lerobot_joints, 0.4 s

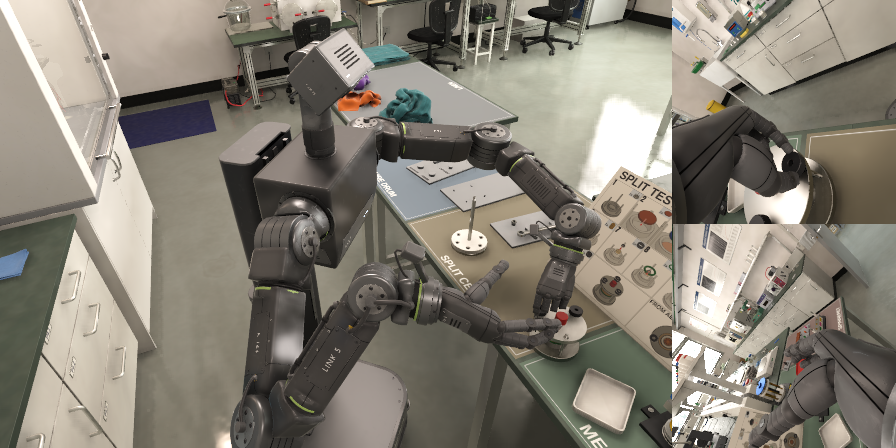R joints 16 54 19 141 49 -67 132, 475 -272 409, 69 73 5, 71 -65 -27, 81, tips 13 -10 103, 18 89 104, 3 90 105, -11 90 102, -24 88 86. L joints 84 25 -95 74 121 -61 -65, 538 22 96, 0 -1 -100, 21 98 -1, 11, tips 8 -22 104, 17 -54 105, 6 -38 58, -8 -35 52, -18 -34 47. Torso joints 743. Base. Camera 434 -729 852, -36 72 -60, 92 39 -8
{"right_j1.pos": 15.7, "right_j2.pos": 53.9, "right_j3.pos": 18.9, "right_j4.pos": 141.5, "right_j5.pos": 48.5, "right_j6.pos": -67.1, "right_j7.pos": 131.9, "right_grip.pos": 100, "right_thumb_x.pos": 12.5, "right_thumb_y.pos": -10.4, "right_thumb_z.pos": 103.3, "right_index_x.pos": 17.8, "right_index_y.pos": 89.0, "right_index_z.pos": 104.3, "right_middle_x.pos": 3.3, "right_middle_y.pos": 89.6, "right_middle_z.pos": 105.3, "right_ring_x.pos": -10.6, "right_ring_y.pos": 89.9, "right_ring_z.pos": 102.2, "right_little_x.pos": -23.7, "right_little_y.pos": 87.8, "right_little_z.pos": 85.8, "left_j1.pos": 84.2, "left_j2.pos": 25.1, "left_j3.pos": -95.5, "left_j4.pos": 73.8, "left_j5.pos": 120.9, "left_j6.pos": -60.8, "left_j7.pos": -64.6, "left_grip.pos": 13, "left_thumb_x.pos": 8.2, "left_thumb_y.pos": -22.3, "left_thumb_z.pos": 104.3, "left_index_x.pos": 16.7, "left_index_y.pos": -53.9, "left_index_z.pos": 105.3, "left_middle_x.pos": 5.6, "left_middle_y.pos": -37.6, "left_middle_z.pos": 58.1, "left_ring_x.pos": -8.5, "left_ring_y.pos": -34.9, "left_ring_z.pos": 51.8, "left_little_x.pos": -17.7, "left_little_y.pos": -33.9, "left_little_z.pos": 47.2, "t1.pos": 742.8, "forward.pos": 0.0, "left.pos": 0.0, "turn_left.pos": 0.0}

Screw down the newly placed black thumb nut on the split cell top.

{"right_j1.pos": 15.7, "right_j2.pos": 53.9, "right_j3.pos": 18.9, "right_j4.pos": 141.5, "right_j5.pos": 48.5, "right_j6.pos": -67.1, "right_j7.pos": 131.9, "right_grip.pos": 100, "right_thumb_x.pos": 12.5, "right_thumb_y.pos": -10.3, "right_thumb_z.pos": 103.3, "right_index_x.pos": 17.8, "right_index_y.pos": 89.0, "right_index_z.pos": 104.3, "right_middle_x.pos": 3.3, "right_middle_y.pos": 89.6, "right_middle_z.pos": 105.3, "right_ring_x.pos": -10.6, "right_ring_y.pos": 89.9, "right_ring_z.pos": 102.2, "right_little_x.pos": -23.7, "right_little_y.pos": 87.8, "right_little_z.pos": 85.8, "left_j1.pos": 84.1, "left_j2.pos": 25.0, "left_j3.pos": -95.5, "left_j4.pos": 73.6, "left_j5.pos": 120.9, "left_j6.pos": -60.8, "left_j7.pos": -64.8, "left_grip.pos": 0, "left_thumb_x.pos": 7.2, "left_thumb_y.pos": -40.3, "left_thumb_z.pos": 101.3, "left_index_x.pos": 19.7, "left_index_y.pos": -37.2, "left_index_z.pos": 101.2, "left_middle_x.pos": 5.5, "left_middle_y.pos": -37.7, "left_middle_z.pos": 57.6, "left_ring_x.pos": -8.6, "left_ring_y.pos": -34.8, "left_ring_z.pos": 51.3, "left_little_x.pos": -17.3, "left_little_y.pos": -33.9, "left_little_z.pos": 47.4, "t1.pos": 742.7, "forward.pos": -0.1, "left.pos": 0.1, "turn_left.pos": 0.0}
